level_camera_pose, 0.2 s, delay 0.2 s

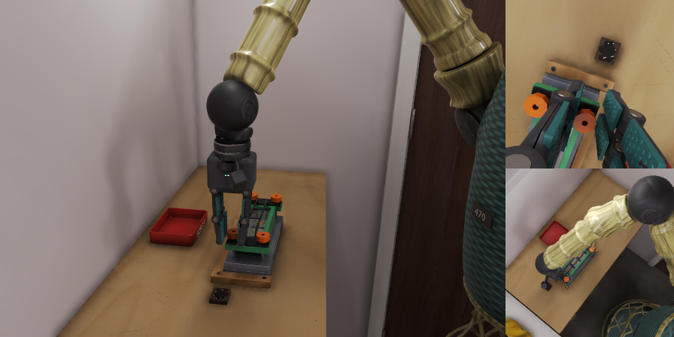R -34 380 725, -1 100 -1, -99 -1 12, 25. Camera 1364, 0 34 94, 100 -1 0
R491595431499600499401499512025

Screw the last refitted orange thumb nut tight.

R488595434499600500454500589021
